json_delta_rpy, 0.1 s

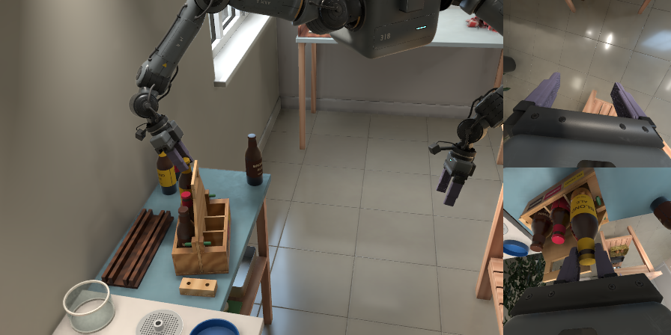R 22 -714 263, 31 35 -88, -76 65 0, 30. L 378 -32 122, 6 -35 -94, -81 53 -25, 94. Camera 1255 -1038 1074, -76 33 -56, 43 90 -6

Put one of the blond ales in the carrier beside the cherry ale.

{"right": {"position": {"x": 0.2, "y": 0.7, "z": -7.8}, "grip": 0.19}}
